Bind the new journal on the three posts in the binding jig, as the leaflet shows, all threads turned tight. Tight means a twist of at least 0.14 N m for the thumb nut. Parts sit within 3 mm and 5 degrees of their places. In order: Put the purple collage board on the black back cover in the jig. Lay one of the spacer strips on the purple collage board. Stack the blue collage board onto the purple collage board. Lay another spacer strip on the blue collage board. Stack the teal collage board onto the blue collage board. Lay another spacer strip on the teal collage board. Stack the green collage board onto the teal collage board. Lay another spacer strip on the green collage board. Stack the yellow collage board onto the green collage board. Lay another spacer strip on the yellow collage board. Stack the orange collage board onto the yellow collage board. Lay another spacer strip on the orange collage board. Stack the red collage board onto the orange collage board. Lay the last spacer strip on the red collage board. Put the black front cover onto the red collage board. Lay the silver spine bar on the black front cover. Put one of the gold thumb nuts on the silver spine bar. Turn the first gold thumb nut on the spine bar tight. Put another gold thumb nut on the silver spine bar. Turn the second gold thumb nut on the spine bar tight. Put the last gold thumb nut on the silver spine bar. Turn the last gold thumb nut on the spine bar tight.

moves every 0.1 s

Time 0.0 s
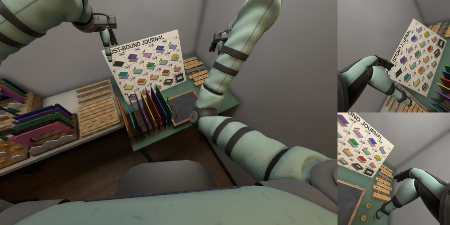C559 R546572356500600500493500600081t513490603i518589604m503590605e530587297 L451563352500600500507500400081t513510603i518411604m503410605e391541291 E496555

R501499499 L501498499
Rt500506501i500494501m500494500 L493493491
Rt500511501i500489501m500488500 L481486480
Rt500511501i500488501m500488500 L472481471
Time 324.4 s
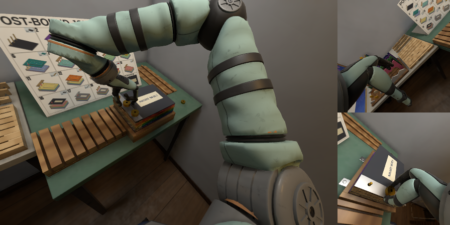C543 R480572328500600499586500550016t513519605i513560606m506537562e528505322 L403544232501600500567500426081t513510603i518411604m503410605e399523146 E456532

R502498500500444501500
R501498500500444501500
R501498500500444501500
R501498500500444501500
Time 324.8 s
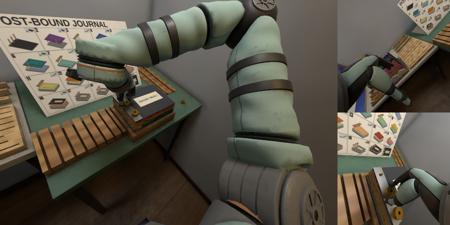C543 R480572328501600499517501599016t513519605i513560606m506537562e541502322 L403543232501600500567500426081t513510603i518411604m503410605e399523146 E456532

R502498500500444501500
R502499500499445501500
R502499500499445501500
R502500501499444501500
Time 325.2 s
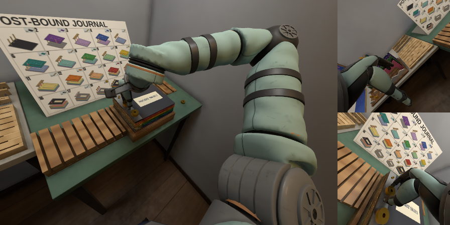C544 R480572328502600500437501577016t513519605i513560606m506537562e564509325 L403543232501600500567500426081t513510603i518411604m503410605e399523146 E456532

R501501501499444501500e538520498
R501500501499457502500
R500498501499480502500
hold
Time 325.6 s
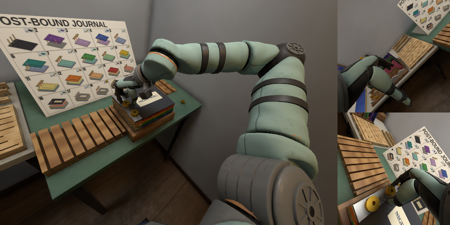C544 R480573328500600500407500537016t513519605i513560606m506537562e575515324 L403543232500600500567500426081t513510603i518411604m503410605e399523146 E456532

hold
hold
Rt500506500i500494500
R502499500
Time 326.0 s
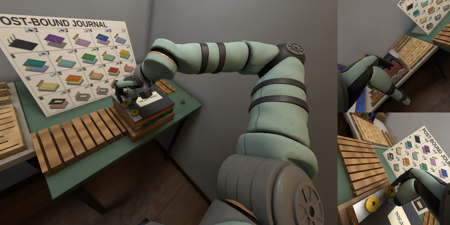C543 R480573328500600500407500537013t513521605i513557606m506537562e575515324 L403544232500600500567500426081t513510603i518411604m503410605e399523146 E456532

Rt500506500i500493500
R501499500500501500500t500502499i500496499
Rt500506498i501491497m500500499
Rt501511497i502487496m500500497
Rt501513496i502486496
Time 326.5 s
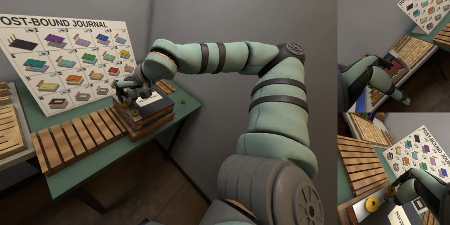C543 R480573328500600499408500538010t513523605i513555605m506537561e575515324 L403544232500600500567500426081t513510603i518411604m503410605e399523146 E456532

R501498499500504500500m500500497
R501498499499524500500m500500497
R501499499500545500500
R501498499501554499500m500500497e460479503
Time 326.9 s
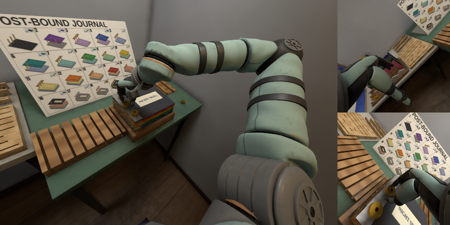C544 R480573328500600498426501568010t513524604i513555606m506537558e570513325 L403543232500600500567500426081t513510603i518411604m503410605e399523146 E456532

R501498499501556499500
R500498499501557500500
R501498499501558499500m500500498
R501498499500557499500e445486491
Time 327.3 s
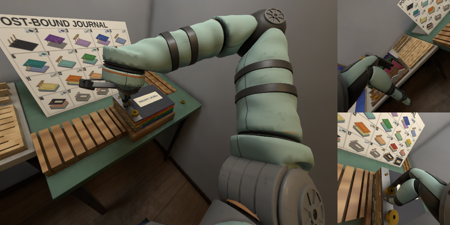C543 R480573328499600499503501600010t512523604i513554606m506537555e548504324 L403544232500600500568500426081t513510603i518411604m503410605e399523146 E456532

R501499499500557499500
R501498499500557499500i501488496m500501498
R501498499500557499500
R501499499500557499500
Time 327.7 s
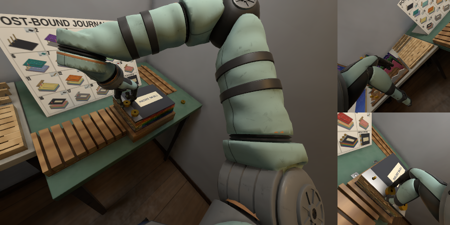C543 R480573328499600499578501563011t512523604i513554605m506538553e531503322 L403544232500600500568500426081t513510603i518411604m503410605e399523146 E456532

R500499499500557499500
R500498499500556499500
R501498499500556499500
R501499500500556500500
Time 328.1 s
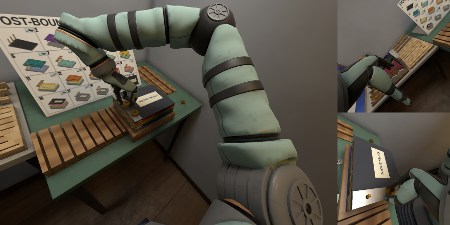C543 R480573328500600499598500481010t512523604i513555605m506538553e526510324 L403544232500600500567500426081t513510603i518411604m503410605e399523146 E456532

R501499500500556500500
R502499500499556500500
R502499500499556500500
R502499500500556500500
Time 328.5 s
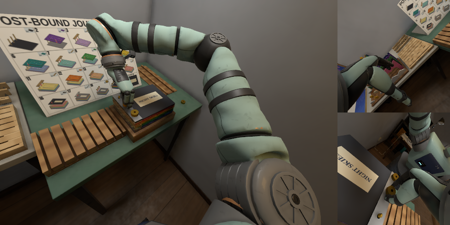C544 R480573328500600499550499414010t512523604i512555605m506538553e536522332 L403543232500600500567500426081t513510603i518411604m503410605e399523145 E456532

R502499500500556500500
R502498500500557500500
R502498500500557501500
R501499500500557501500t504512497
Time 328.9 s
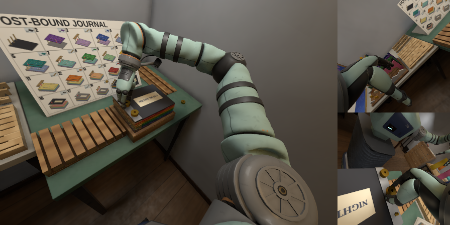C543 R480573328501600500467500406010t511524604i512555605m506538553e555529334 L403544232501600500567500426081t513510603i518411604m503410605e399523145 E456532

R501498500500557501500
R502498500500557501500
R502498500500552501500
R501498499500532502500
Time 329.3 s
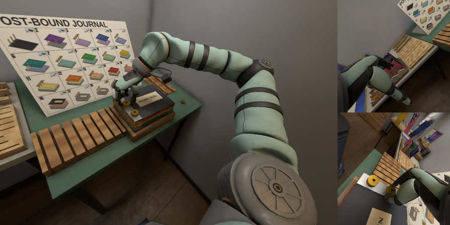C543 R480573328502600499408501462010t513524604i512556606m506538553e572528330 L403544232500600500567500426081t513510603i518411604m503410605e399523146 E456532

hold
hold
R501498499
hold
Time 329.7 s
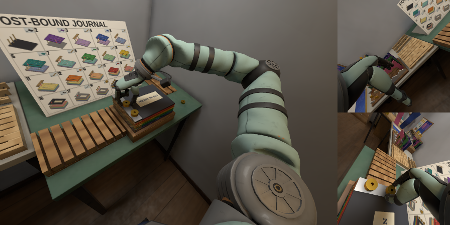C544 R480573328500600499404499471010t513524604i512556605m506538553e574527329 L403544232500600500567500426081t513510603i518411604m503410605e399523146 E456532

hold
Rt500506499i501493499
Rt501500500i500499500
Rt500499500i500501500
R501498499500496500500t500498500i500501500
R501498499500477500500t500498500i500502500
R501497500501456500500t500497500i500502500
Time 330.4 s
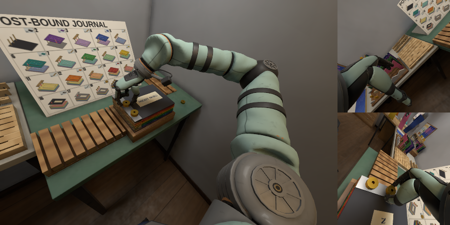C543 R480573328500600499410500456014t513522604i512559606m506538553e572528330 L403543232500600500567500426081t513510603i518411604m503410605e399523146 E456532

R500497500500446500500t500498500i500502499
R500498499500443500500
R500499498500443501500e450498507
R500498498500443500500m500499503
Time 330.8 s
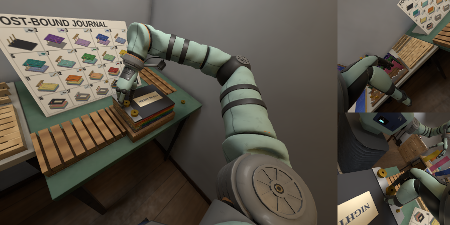C544 R480573328499600499473499404016t513520604i512560605m506538553e554530334 L403544232500600500567500426081t513510603i518411604m503410605e399523145 E456532

R501498498501443500500t500499500m500499506
R501499498501443500500i501499500m500498506
R500498499501444499500m499500505
R500498499502444499500m499500504
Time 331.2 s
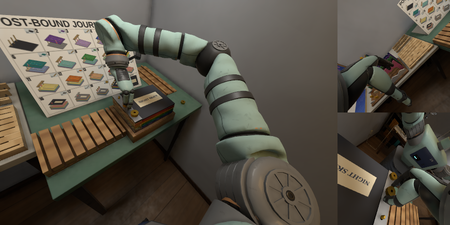C543 R480573328499600498555499417016t513519604i513560605m506536559e535523332 L403544232500600500568500426081t513510603i518411604m503410605e399523146 E456532

R501498498502443500500
R502498499501443500500
R502498500501443500500m500500501
R502498500502443500500
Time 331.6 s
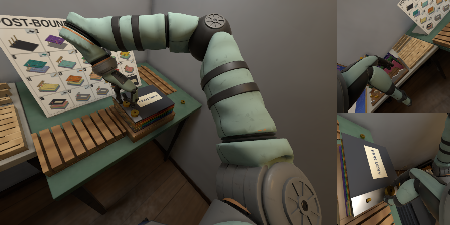C543 R480573328499600498599500488016t513519604i513560605m505536561e527511325 L403544232500600500568500426081t513510603i518411604m503410605e399523146 E456532

R502498500502443501500
R502498500501444501500
R502498500500444500500
R501498500500444500500
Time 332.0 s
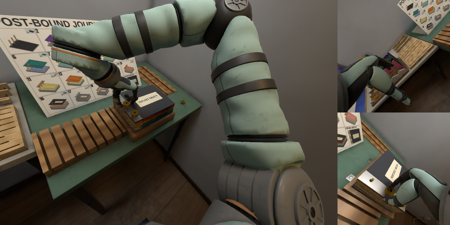C543 R480573328500600499574501568016t513519604i513560605m505536562e532504322 L403544232501600500567500426081t513510603i518411604m503410605e399523146 E456532

R501498500500444501500
R502499500500444501500
R502499500500444501500
R501498500500445501500
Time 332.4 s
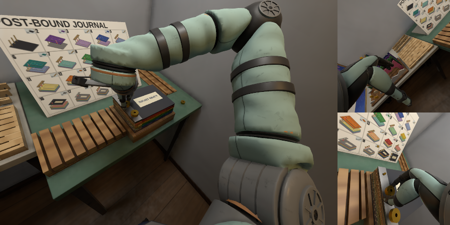C543 R480573328501600499496501600016t513519604i513560605m505536562e549504324 L403544232501600500567500426081t513510603i518411604m503410605e399523146 E456532

R501498501499445501500
R502499501499444501500
R502500500499444502500
R501501501499448502500
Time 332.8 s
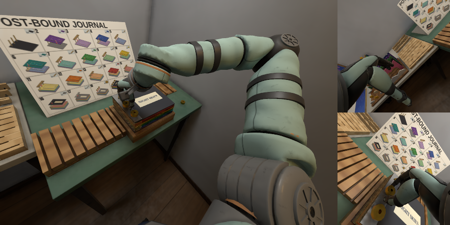C543 R480573328501600500422501562016t513519604i513560605m505536562e570514325 L403544232500600500567500426081t513510603i518411604m503410605e399523146 E456532

R501500502499468502500
hold
R500498500499499501500
hold
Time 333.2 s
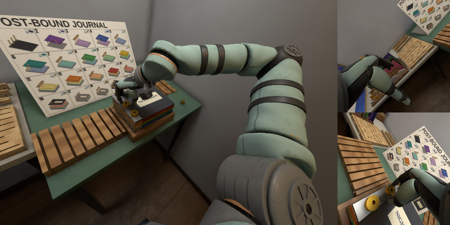C543 R480573328500600500407500537016t513519604i513560605m505536562e575517324 L403544232500600500567500426081t513510603i518411604m503410605e399523146 E456532

hold
Rt500502500i500498500
R501499499500501499500t500505500i500496500
hold
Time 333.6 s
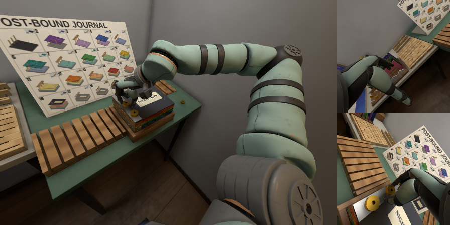C543 R480573328500600499408500538012t513522604i513558605m505536562e575517324 L403544232500600500568500426081t513510603i518411604m503410605e399523146 E456532

Rt500504500i500496500
Rt500500499i500499500
Rt500505499i500495499
Rt501509497i501491497m500500498
R500499499500504500500t501512497i501488497m500500497
R501499499500524500500e487492501
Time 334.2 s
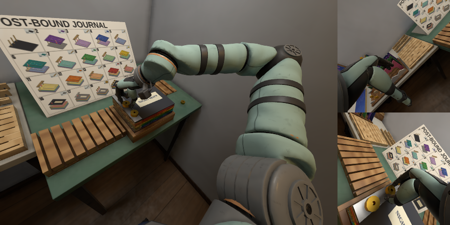C543 R480573328500600499409501541010t513524604i513556605m505536560e574516324 L403544232500600500567500426081t513510603i518411604m503410605e399523146 E456532

R501499499500545499500m500500497
R500498499500554499500m500500497
R500498499501556500500e449477500
R500498499501557500500m500500497
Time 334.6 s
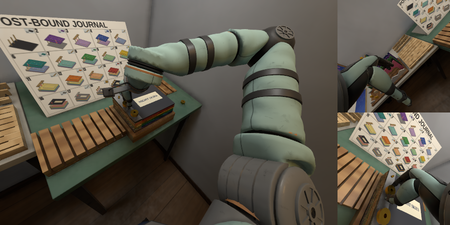C543 R480573328500600498460502592009t512524604i513556605m505536557e560508325 L403544232500600500568500426081t513510603i518411604m503410605e399523146 E456531

R500498499501558499500
R500499499501557498500
R500499499501557499500t503512497m500501498
R501499499501557499500
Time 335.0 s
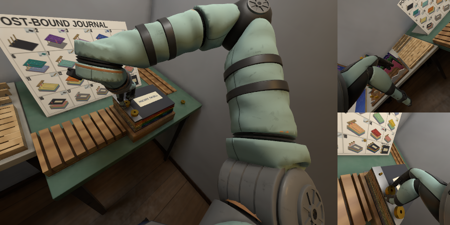C543 R480573328499600499544501590010t511523604i513555605m505536554e538503323 L403544232500600500568500426081t513510603i518411604m503410605e399523146 E456532

R501498500501557499500
R501499500500557499500
R501499500500557499500
R501499500500557499500
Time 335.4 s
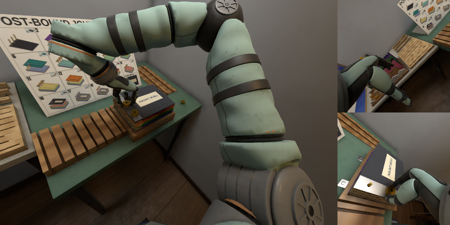C543 R480573328500600499597500525010t511523604i513555605m505537553e527507323 L403544232500600500568500426081t513510603i518411604m503410605e399523146 E456532

R501499500500557500500
R501499500500557500500
R502499500500557499500
R502499500500557499500
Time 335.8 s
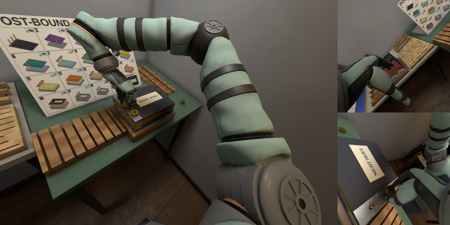C543 R480573328500600500582500443010t511524604i513556605m505537553e529517328 L403544232500600500567500426081t513510603i518411604m503410605e399523146 E456532

R502499500499557500500
R503499500499558501500
R503499500500558500500
R502498500499557500500t504511497m500501499
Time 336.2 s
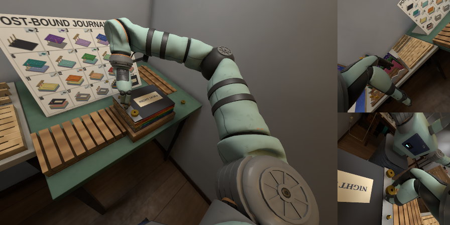C544 R480573328501600501510501401010t511524604i512556605m505537553e545529334 L403544232501600500567500426081t513510603i518411604m503410605e399523145 E456532

R502498500499557501500
R502499500499558501500
R502498499499558500500
R503498499499557500500
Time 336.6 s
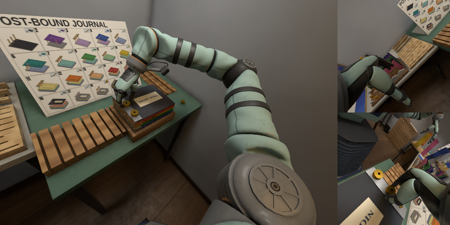C544 R480573328501600500431501428010t512524604i512556605m505538552e565531332 L403544232500600500567500426081t513510603i518411604m503410605e399523145 E456532

R502498499500553501500
R501498498500533502500
R501498498499512502500
hold
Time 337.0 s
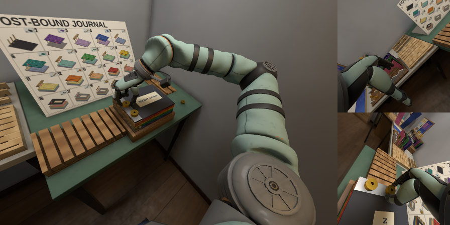C543 R480573328500600499404500471010t512524604i512556605m505538552e574529329 L403544232500600500567500426081t513510603i518411604m503410605e399523146 E456532

hold
Rt502507498i501493498
Rt500502500i500498500
Rt500499500i500501500
R501498499500496500500t500499500i500501500
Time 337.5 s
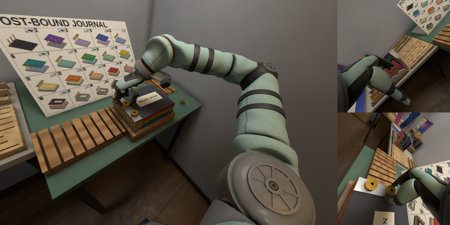C543 R480573328500600499404499471012t512523604i512557605m505538552e574529329 L403544232500600500567500426081t513510603i518411604m503410605e399523146 E456532

R501497499501476499500t500499500i500502500e484502506
R500497500501455500500t500498500i500502500
R500498500500446501500
R500498499499443500500m500500501
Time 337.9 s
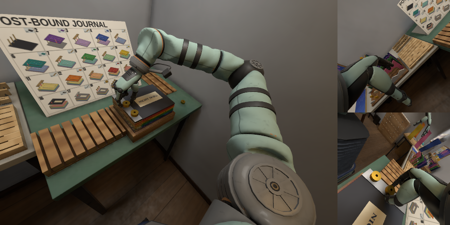C544 R480573328500600500435500424015t512521604i512560605m505538552e564531333 L403544232500600500567500426081t513510603i518411604m503410605e399523146 E456532

R500498498500443500500m500499502
R500498498500443500500t500499500i500499500m500499504e449493502
R500498498500443500500m500500505
R500498498501444500500t501499500m500500505
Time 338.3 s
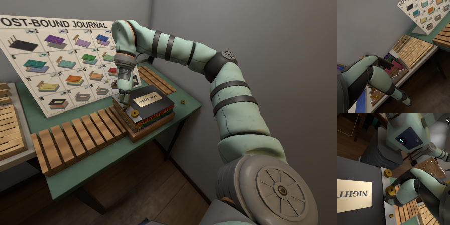C543 R480573328499600499516499401015t512520604i512560605m505537556e544529334 L403544232500600500568500426081t513510603i518411604m503410605e399523146 E456531

R501499499501444499500m500499505
R501499499501443499500t500499500
R501498499501443500500t500499500m500499503
R501498499502443500500m500500502
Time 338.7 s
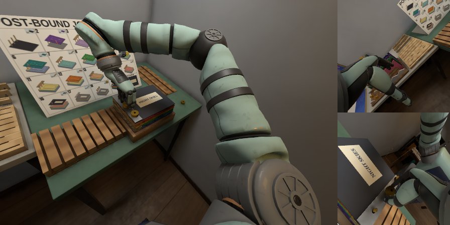C543 R480573328499600498585499447016t513519604i512560605m505536561e529518329 L403544232500600500568500426081t513510603i518411604m503410605e399523146 E456532

R502498499502443500500
R502498500501443500500m500501501
R502498501501444500500
R502498500501444500500
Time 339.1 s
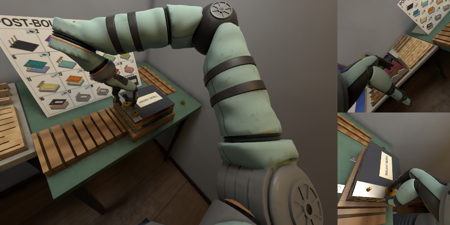C543 R480573328500600499595500530016t513519604i512560605m505536562e527507323 L403544232500600500568500426081t513510603i518411604m503410605e399523146 E456532

R502498500500444501500
R501499500500444501500
R501499500500444501500
R501498500500444501500
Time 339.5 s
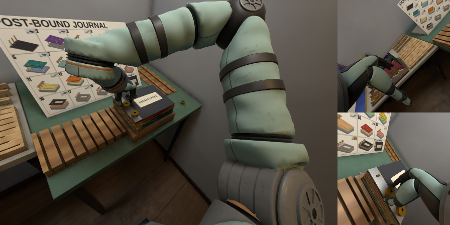C543 R480573328500600499539500592016t513519604i512560605m505537562e539503323 L403544232501600500567500426081t513510603i518411604m503410605e399523146 E456532

R502498500499444501500
R502499500499445501500
R502499500500444501500
R501499500500444501500
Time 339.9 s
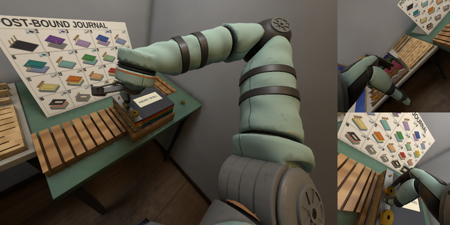C543 R480573328501600500455501589016t513519604i512560605m505537562e561509325 L403544232501600500567500426081t513510603i518411604m503410605e399523146 E456532

R501500501499445501500
R501500501499449501500
R501499501499468502500
hold
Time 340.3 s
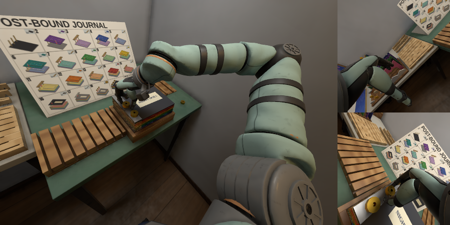C543 R480573328500600500408500539016t513519604i512560605m505537562e574516324 L403544232500600500567500426081t513510603i518411604m503410605e399523146 E456532

hold
hold
Rt500504500i501494500
R501499500
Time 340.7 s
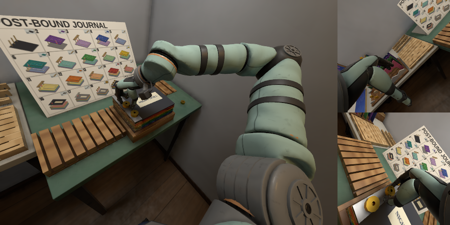C543 R480573328500600499407500538015t513520604i512559606m505537562e575517325 L403544232500600500567500426081t513510603i518411604m503410605e399523146 E456532

Rt500504500i500494500
Rt500499500i500498499
Rt500504499i501494498
Rt501509498i502489497m500500497
Rt501512497i502487496
R501498499500504500500
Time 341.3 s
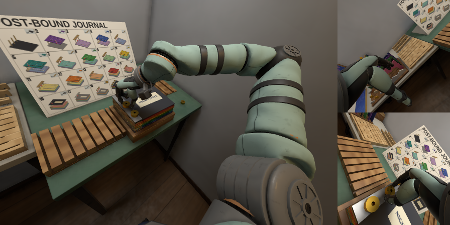C543 R480574328500600499408500538011t513522604i513554605m505537560e575517325 L403544232500600500567500426081t513510603i518411604m503410605e399523146 E456532

R501499499500522499500m500500497
R501499498500541499500e476486503
R501498498500551500500t501511497m500500497
R501498499501553500500m500500497
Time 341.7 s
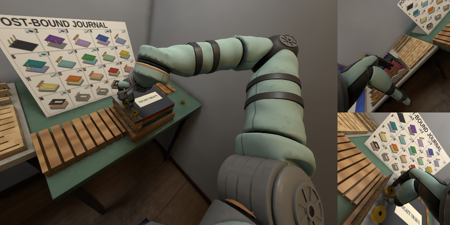C543 R480573328500600498439501579010t512523604i513554605m505537557e566512325 L403544232500600500568500426081t513510603i518411604m503410605e399523146 E456532

R501498499501553499500e449479499
R501498499501553499500
R500498499501553499500m500500498
R500498499500553499500
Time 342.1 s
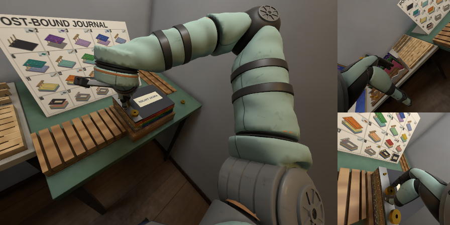C543 R480573328500600499514501599011t511522604i513554605m505537555e545504324 L403544232500600500568500426081t513510603i518411604m503410605e399523146 E456532

R501499499500553499500
R501499499501554499500t504512497i501489497m500501499
R500498499501553499500
R500498499500553499500
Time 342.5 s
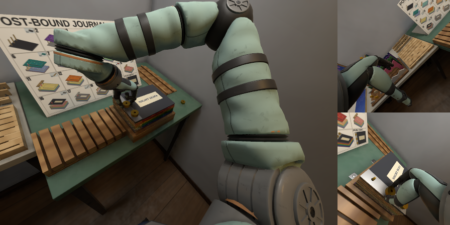C543 R480573328500600499581501558011t511522604i513554605m505538553e530505323 L403544232500600500568500426081t513510603i518411604m503410605e399523146 E456532

R501499499500553499500
R501499499500549499500
R501498500500531500500
R501498500500511500500
